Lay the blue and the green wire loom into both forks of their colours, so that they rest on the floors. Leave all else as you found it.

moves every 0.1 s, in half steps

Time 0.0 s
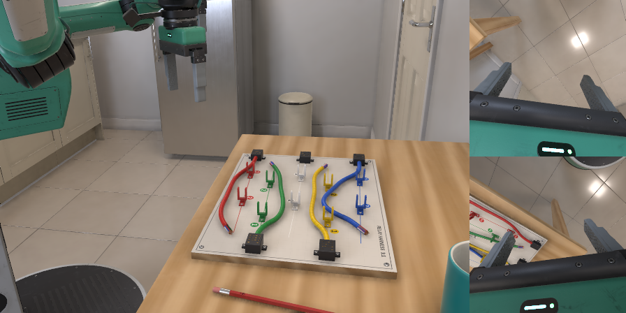C523 R474558460500600499445500584110e437485377 L468543554500600500445500584110e417527621

R497498500500500500495 L497498500
R503500500500496500500
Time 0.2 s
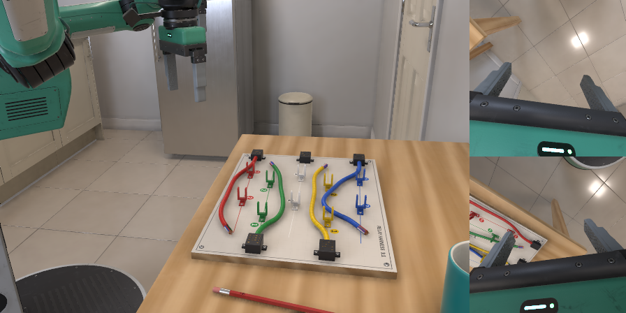C523 R474558460500600499445500583105e437485377 L468543554500600500445500584110e417527621

R511504496501488498486
R523508490501478498500
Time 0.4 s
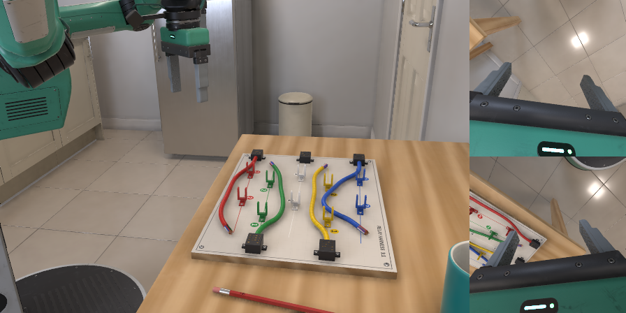C523 R476559460500600500440500580096e438486376 L468543554500600500445500584110e417527620

R533512487500472500491
R538514487500468500500
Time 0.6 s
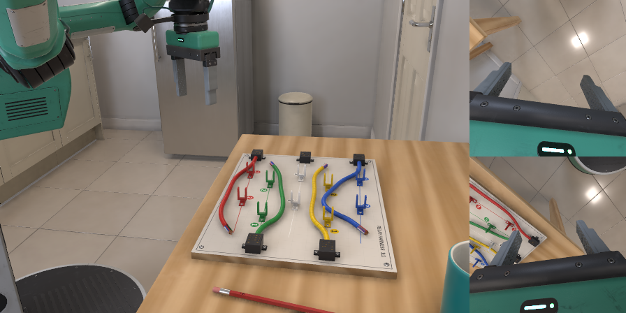C523 R480560458500600500431500573087e440489375 L468543554500600500445500584110e417527620

R541516486500464500490
R542514485500462497500
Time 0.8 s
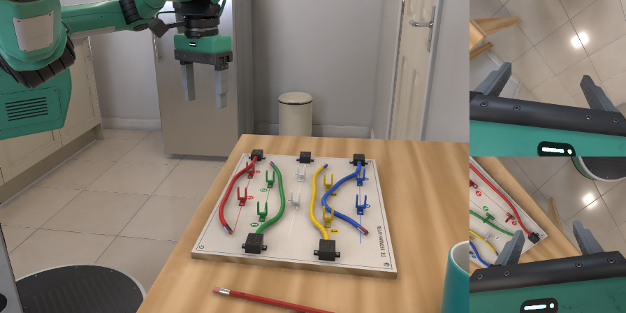C523 R485562457499600500422499563077e442493375 L468543554500600500445500584110e417527620

R541516483500464497491
R539514485498464499500
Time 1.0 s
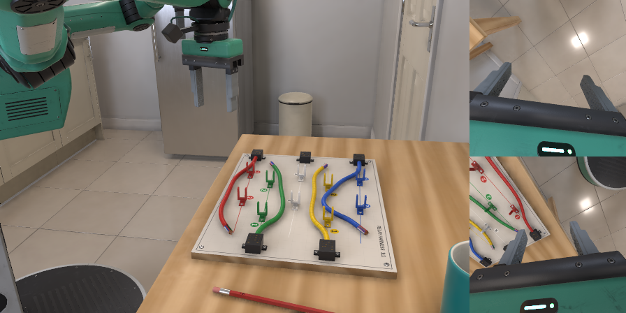C523 R489564455500600500414500552068e444496374 L468543554500600500445500584110e417527620

R541514486500464500490
R542516485500464500500
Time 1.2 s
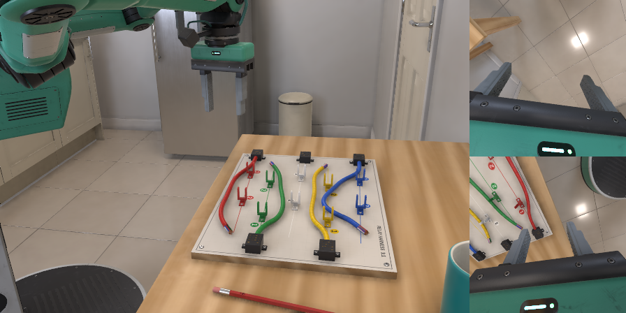C523 R494566453499600500408499539058e446499374 L468543554500600500445500584110e417527621

R541516483500464497491
R541516483500464497500
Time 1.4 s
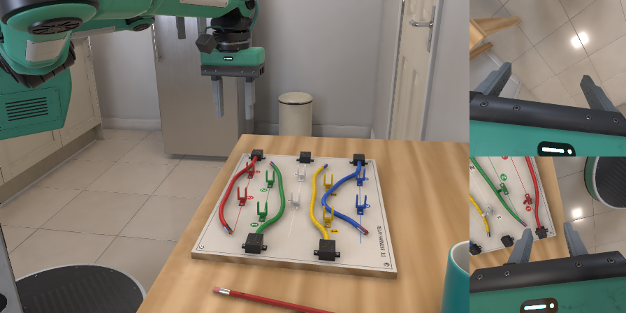C523 R499568451500600500404500526049e447502374 L468543554500600500445500584110e417527621

R542514485500464497491
R545518484500464500500
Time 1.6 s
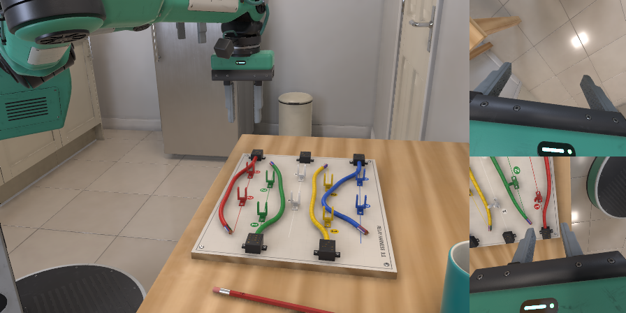C523 R503570450500600500401500513040e449504374 L468543554500600500445500584110e417527621

R545524484500464500491
R546532483498466499500
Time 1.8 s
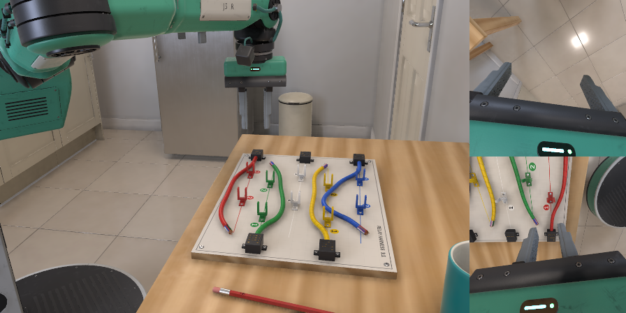C523 R509573448499600500400499500031e452508374 L468543554500600500445500584110e417527621

R550540481500468497500
R545542484500476497500
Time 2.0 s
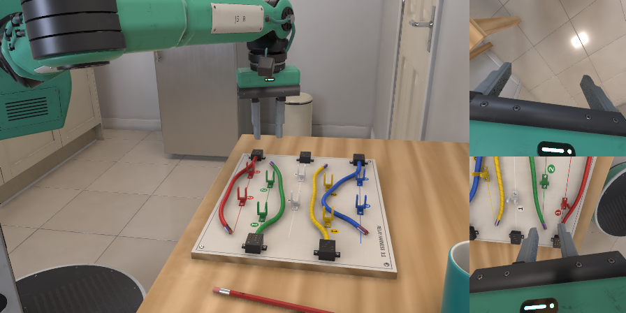C523 R514578446500600500401500488031e454512374 L468543554500600500445500584110e417527621

R531538489498486499500
R515524494
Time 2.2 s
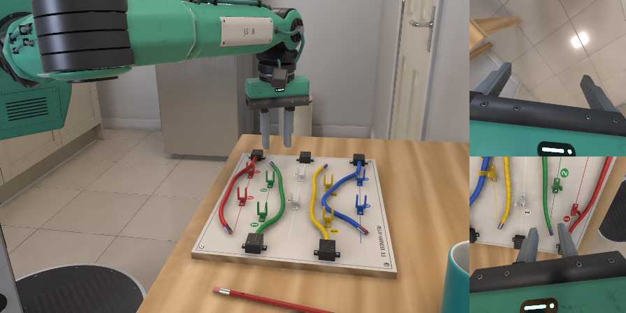C523 R517582445500600500401499484031e456516375 L468543554499600500445500584110e417527621

R504508498
hold
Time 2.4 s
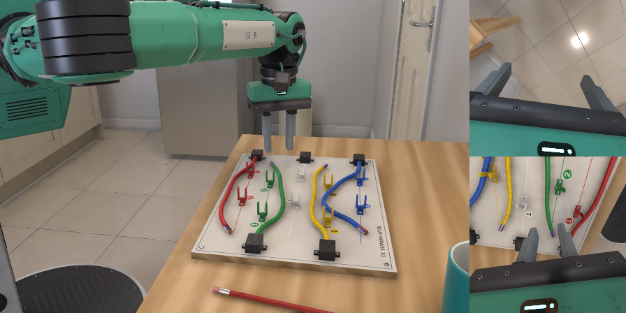C523 R518583445500600500401500484031e457517375 L468543554500600500445500584110e417527621

hold
hold
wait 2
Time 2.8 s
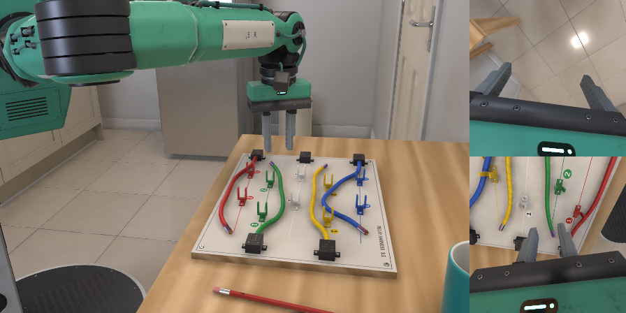C523 R518583445500600499401500485031e457517375 L468543554499600500445500584110e417527621

R494496501
hold
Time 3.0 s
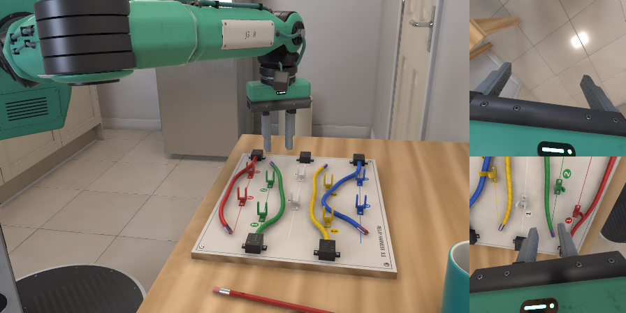C523 R518583445500600499401500485031e457517375 L468543554499600500445500584110e417527621

R496496499
hold
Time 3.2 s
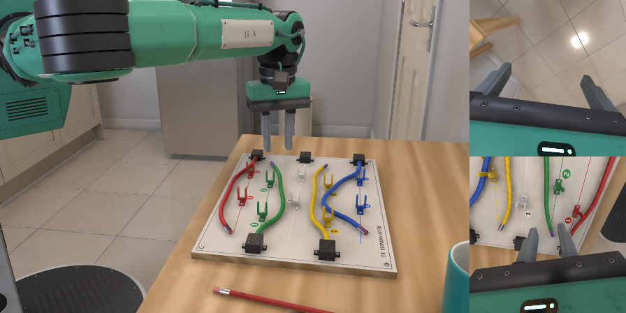C523 R518583445500600499401500485031e457517375 L468543554499600500445500584110e417527621

hold
R496514499
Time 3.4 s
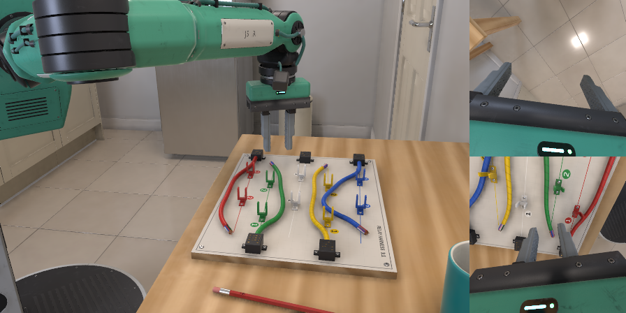C523 R518583445500600500401500485031e457517375 L468543554499600500445500584110e417527621

R494530498
R497540498
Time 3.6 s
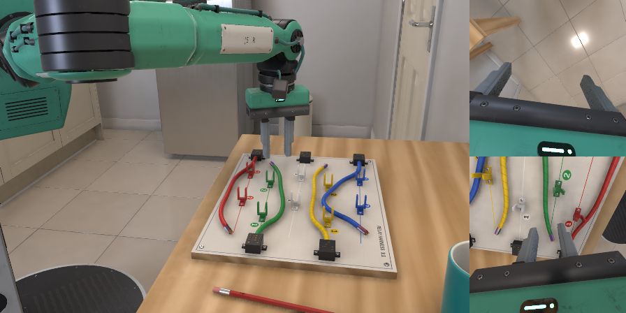C523 R517587444500600499401500485031e457517375 L468543554500600500445500584110e417527621

R498538499
R497534500
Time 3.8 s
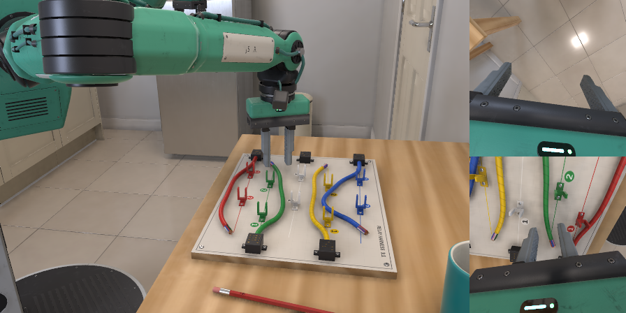C523 R517592444500600499401500485031e457518375 L468543554499600500445500584110e417527621

R497528500
R497514500
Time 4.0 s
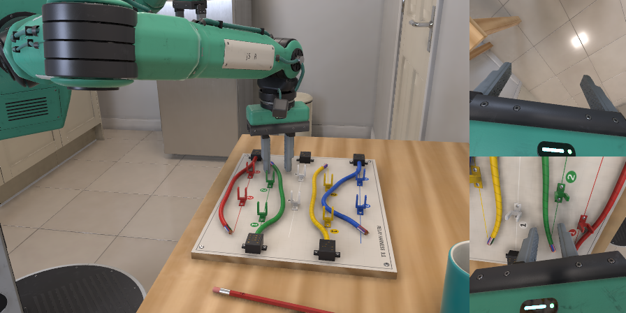C523 R517595444500600499401500485031e458519375 L468543554499600500445500584110e417527621

hold
R497498500
R497498500501500498469
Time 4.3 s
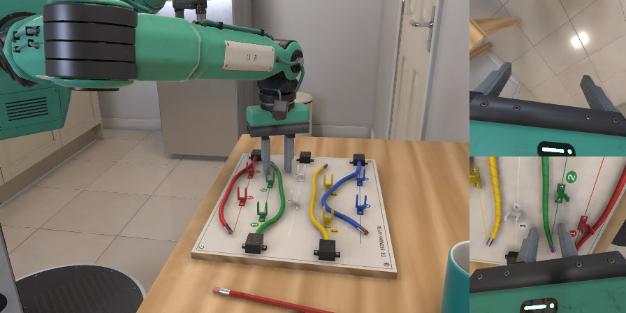C523 R517595444500600499401500485031e458519375 L468543554500600500445500584110e417527621

hold
hold
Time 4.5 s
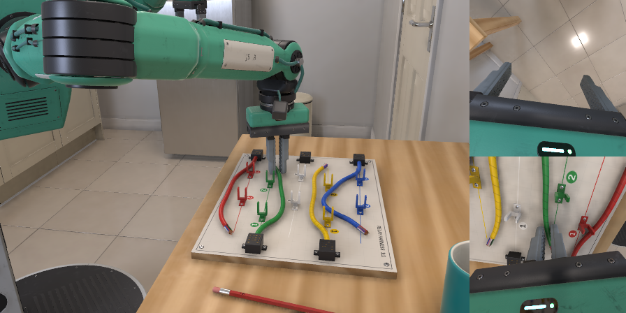C523 R517595444501600500401501485007e457518375 L468543554499600500445500584110e417527621

hold
hold
hold
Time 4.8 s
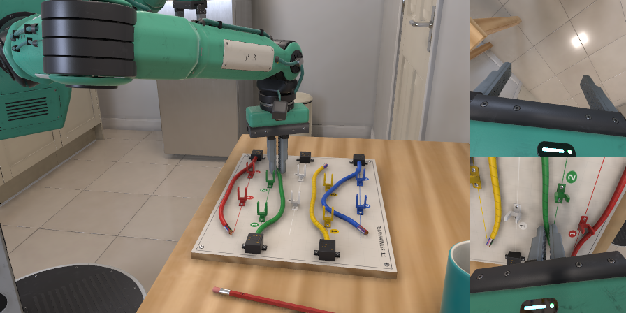C523 R517595444500600500401500485007e457518375 L468543554499600500445500584110e417527621

R497478500
R496456499
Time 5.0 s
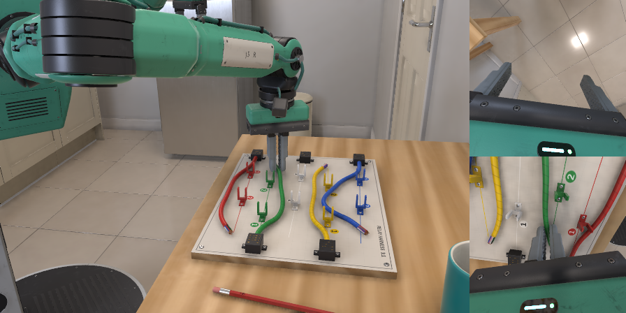C523 R517592444501600500401501485007e457518375 L468543554499600500445500584110e417527621

R494436495502502501500
R491426488506506502500
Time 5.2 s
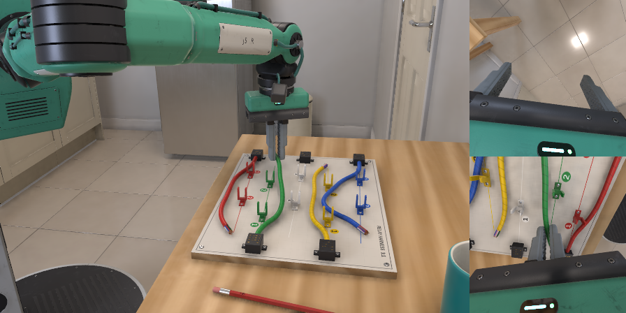C523 R517585444500600501401500486007e456515375 L468543554499600500445500584110e417527621

R489420481514512501500
R485422473519518502500
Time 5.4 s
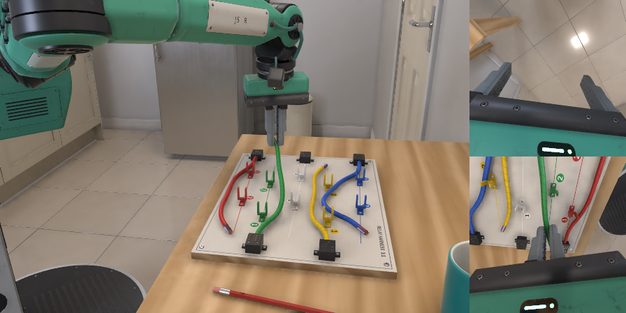C523 R516577441500600507400501491007e451508374 L468543554499600500445500584110e417527621

R482422468522522502500
R482422468522524502500
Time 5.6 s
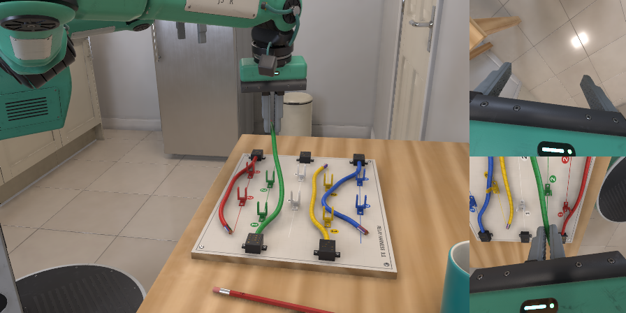C523 R514569438500599515400500500007e444501372 L468543554499600500445500584110e417527621

R479422471521524499500
R476428476521524499500e432466490
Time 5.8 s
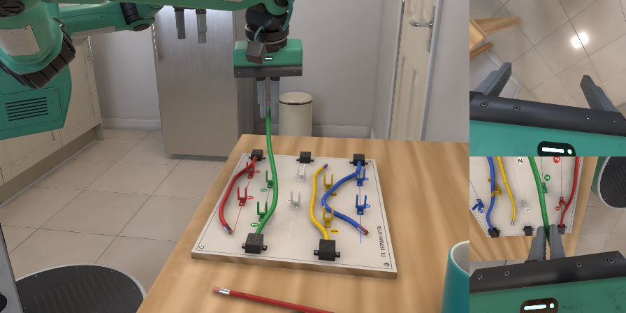C523 R513563435502598521400501507007e436496370 L468543554499600500445500584110e417527621

R472444484516520499500
R472462494507514501500 L496498502
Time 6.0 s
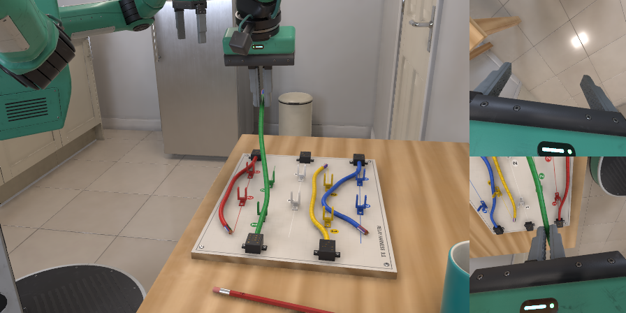C523 R509556433505596527401500516007e428493370 L468543554500600500445500584110e417527621

R482480501
R492490504500502500500
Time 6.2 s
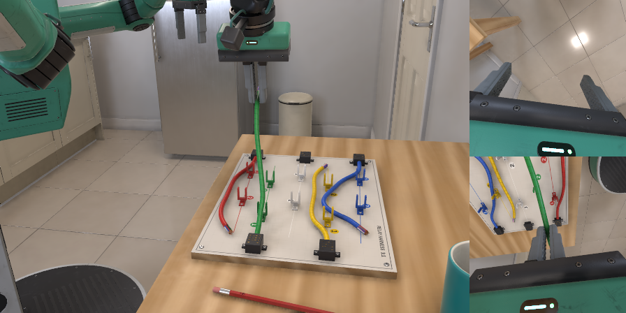C523 R508555433505596527402500518007e426492369 L468543554499600500445500584110e417527621

R496494505
hold
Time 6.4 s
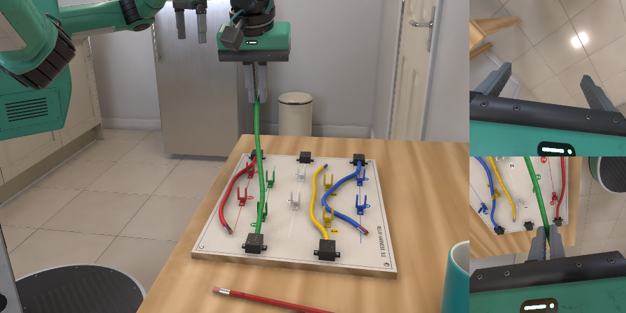C523 R508555433505596527402500518007e425491369 L468543554499600500445500584110e417527621

R495498506
R495510516497500500500
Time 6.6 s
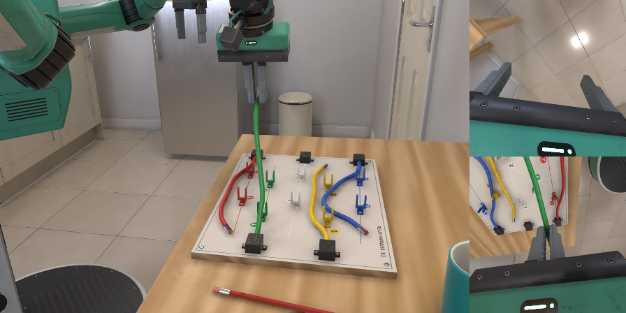C523 R508555433505596527402500518007e425491369 L468543554499600500445500584110e417527621

R495524526494500501500
R496536535492498501500
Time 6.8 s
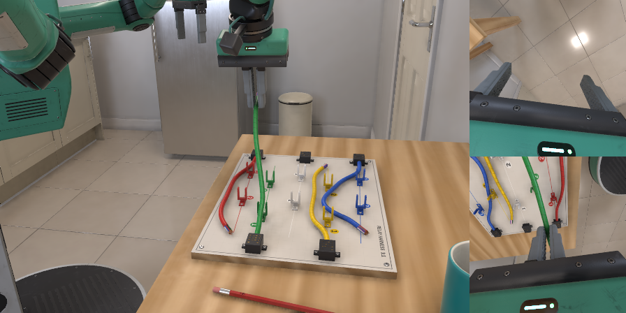C523 R508559436504597524402500518007e427492370 L468543554500600500445500584110e417527621

R497542536489498501500
R501548534489500501500
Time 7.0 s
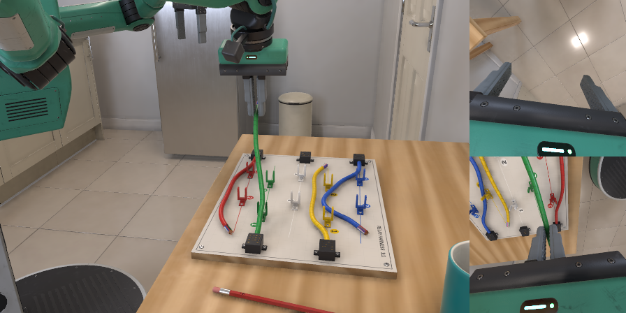C523 R508564439504598520402500518007e432492371 L468543554499600500445500584110e417527621

R504548531489500501500
R511548529492500501500
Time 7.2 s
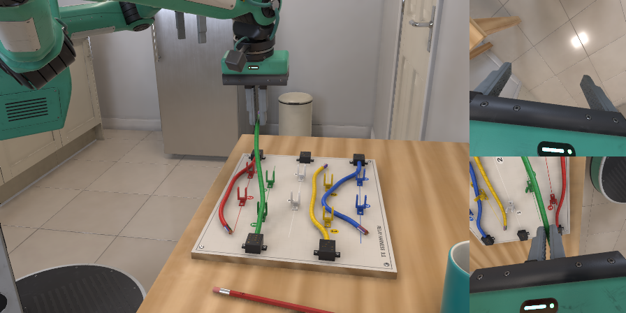C523 R509569442503599516402500518007e437494372 L468543554500600500445500584110e417527621

R517546523492500501500
R519544517492500501500
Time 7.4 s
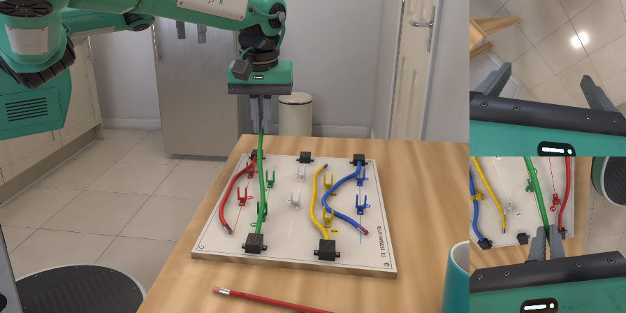C523 R511574444502599513402500518007e443497373 L468543554500600500445500584110e417527621

R519540515492500501500
R519538512492500501500e547536511
